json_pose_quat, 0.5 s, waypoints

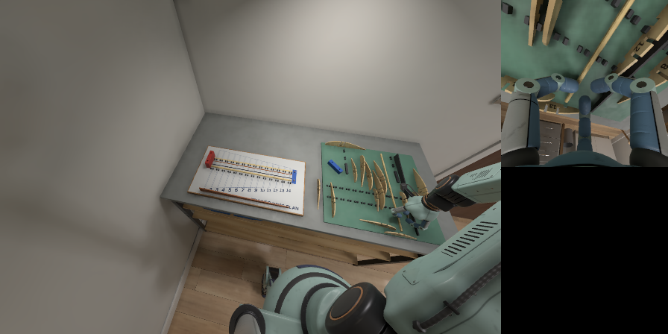R 369 -363 33, 0 -11 -99, 0 -99 11, 19, tips 0 -18 133, 15 9 132, -15 9 132. Base. Camera 37 224 737, 53 11 -84, 20 -98 0
{"arm": {"position": [0.369, -0.363, 0.033], "rotation": [0.054, 0.999, 0.000, 0.002], "gripper": 0.019, "thumb": [0.000, -0.018, 0.133], "index": [0.015, 0.009, 0.132], "middle": [-0.015, 0.009, 0.132]}, "base": [0.000, 0.000, 0.000]}

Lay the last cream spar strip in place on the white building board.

{"arm": {"position": [0.369, -0.363, 0.005], "rotation": [0.054, 0.999, 0.000, 0.003], "gripper": 0.020, "thumb": [0.000, -0.017, 0.133], "index": [0.016, 0.009, 0.133], "middle": [-0.014, 0.008, 0.132]}}
